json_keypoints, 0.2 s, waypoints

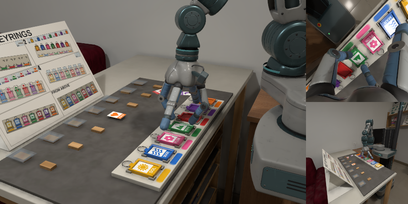R 381 12 899, 0 10 -99, 100 1 0, 40, tips 0 -29 158, 124 0 138, 0 29 158, -124 0 138. Camera 106 743 1276, 41 -82 -39, -89 -45 0
{"arm": {"points": [380.6, -0.4, 1018.5, 350.8, 11.9, 899.2, 410.3, 12.5, 899.2], "thumb": [0.0, -29.4, 157.8], "index": [123.8, 0.0, 138.3], "middle": [0.0, 29.1, 157.5], "ring": [-123.7, 0.0, 138.4]}}

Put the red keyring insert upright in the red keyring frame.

{"arm": {"points": [399.7, -25.8, 1041.0, 371.0, -13.8, 921.6, 428.3, -13.2, 921.7], "thumb": [0.0, -28.1, 157.7], "index": [123.8, 0.0, 137.9], "middle": [0.0, 28.0, 157.7], "ring": [-123.8, 0.0, 137.9]}}
